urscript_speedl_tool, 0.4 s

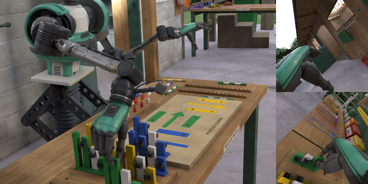R -83 426 825, -2 100 -4, -53 -5 -85, 5, tips 15 33 124, 15 63 126, 6 44 74, -10 40 66, -21 39 60. L 312 317 1883, 72 65 25, -61 76 -22, 96, tips 15 12 123, 21 -106 124, 4 -106 125, -13 -107 122, -28 -104 102. Base. Camera 1345, -2 30 95, 100 6 0

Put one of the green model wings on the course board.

speedl(in_tool([0.000, 0.000, 0.000, 0.00, 0.00, 0.00]), a=5) # right
rq_move(255) # right
set_thumb([0.002, 0.015, -0.003]) # right
set_index([0.004, -0.017, -0.002]) # right
set_middle([0.000, 0.001, 0.003]) # right
set_ring([0.000, 0.000, 0.000]) # right
set_little([0.000, 0.000, 0.000]) # right
speedl(in_tool([0.000, 0.000, 0.000, 0.00, 0.00, 0.00]), a=5) # left
rq_move(0) # left
set_thumb([0.000, 0.000, 0.000]) # left
set_index([0.000, 0.000, 0.000]) # left
set_middle([0.000, 0.000, 0.000]) # left
set_ring([0.000, 0.000, 0.000]) # left
set_little([0.000, 0.000, 0.000]) # left
set_base([0.000, 0.000, 0.000])
